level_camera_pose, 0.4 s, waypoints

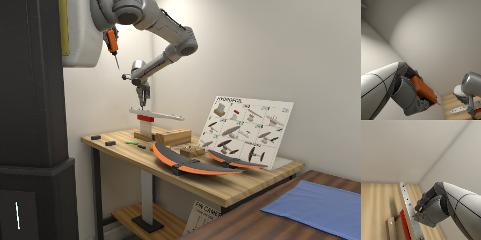R -219 186 1618, 1 100 6, 11 -6 99, 3, tips 17 40 135, 26 60 136, 7 58 135, -11 44 69. L -366 -162 1536, 15 92 37, -54 39 -75, 36, tips 14 -23 134, 25 -74 135, 7 -75 135, -12 -68 131. Base. Camera 391, 0 17 99, 100 0 0
R445546655501600506511494599003t500500500i500500500m500500500r500500500 L408459634515592537446539425036t500500500i500500500m500500500r500500500 B500500500

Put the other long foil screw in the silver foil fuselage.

R445548654501600506511494599000t501503500i499498499m500499500 L408459634515592537446539425021t502462487i499518494m499514495r500502499
